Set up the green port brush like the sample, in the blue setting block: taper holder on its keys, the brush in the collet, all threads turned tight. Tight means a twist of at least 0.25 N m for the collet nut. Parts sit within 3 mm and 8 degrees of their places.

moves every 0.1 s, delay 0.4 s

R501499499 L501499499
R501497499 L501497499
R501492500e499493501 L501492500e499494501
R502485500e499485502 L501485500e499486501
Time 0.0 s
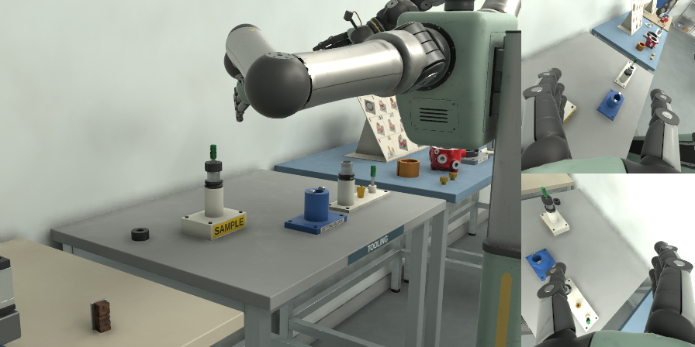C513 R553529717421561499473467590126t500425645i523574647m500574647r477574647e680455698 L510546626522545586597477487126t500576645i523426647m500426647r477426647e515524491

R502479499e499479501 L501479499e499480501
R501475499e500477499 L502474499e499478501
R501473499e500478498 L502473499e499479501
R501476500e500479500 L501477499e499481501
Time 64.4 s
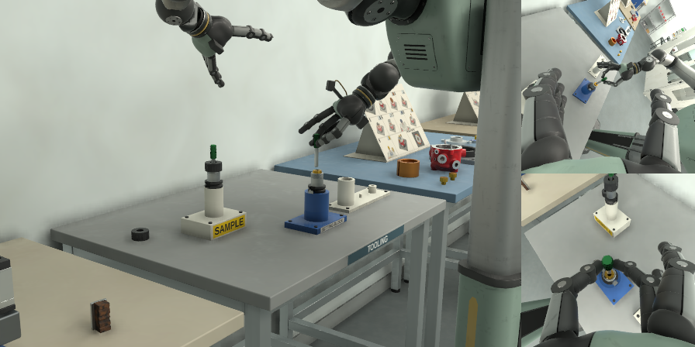C513 R543575653429567479471499596011t500484644i523578645m500513646r477578645e667522686 L494519618553545572577439481126t500576645i523426647m500426647r477426647e489468494

R501504499
R501503499
hold
R502500500
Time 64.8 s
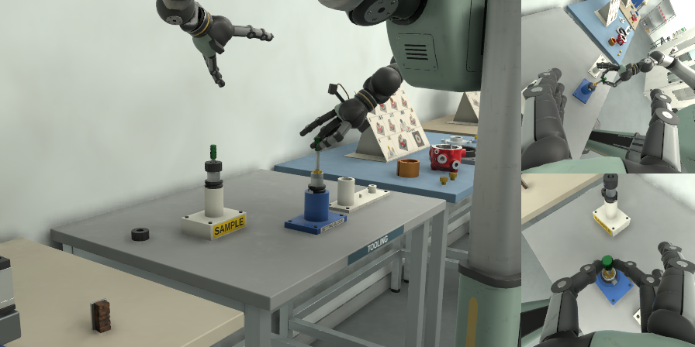C513 R543577653428567479471498596011t500484644i523578645m500513646r477578645e668523686 L495519618553545572577440481126t500576645i523426647m500426647r477426647e489468494

hold
hold
hold
hold
R502499499
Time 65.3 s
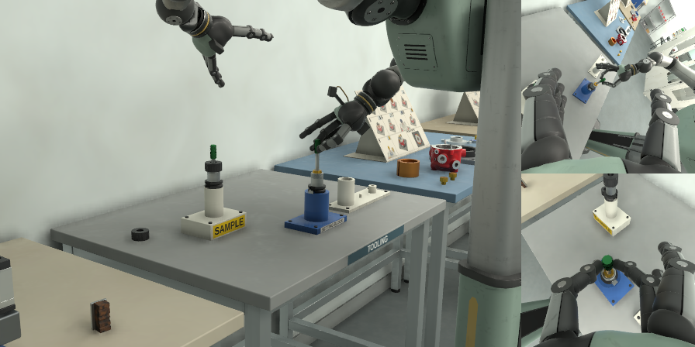C513 R543578653428567479471498596011t500484644i523578645m500513646r477578645e668524685 L495519618553545572577439481126t500576645i523426647m500426647r477426647e489468494

hold
hold
R502499500
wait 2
R502504500
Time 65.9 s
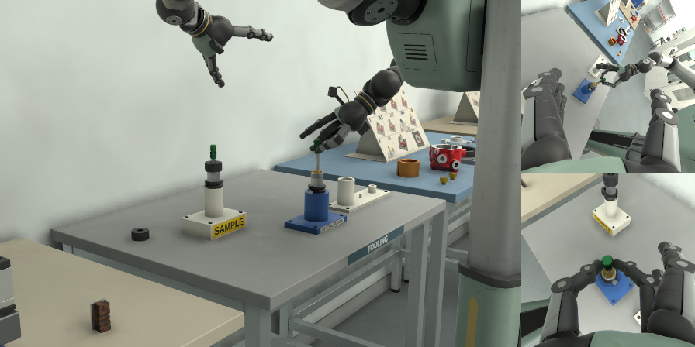C513 R543578653428567479471498596011t500484644i523578645m500513646r477578645e668524685 L495519618553545572577440481126t500576645i523426647m500426647r477426647e489468494

R502509499
R502511499
R501510500
R501510500
R502509499e499502499
R502505499e499500500
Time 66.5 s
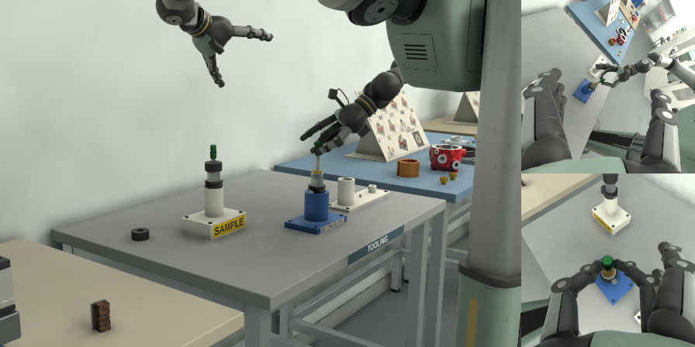C513 R544581653428567479471498596011t500484644i523578645m500513646r477578645e669525684 L495519618553545572577440481126t500576645i523426647m500426647r477426647e489468494

R501501500e499499501
Re499500500
hold
Rt500504499m500494498
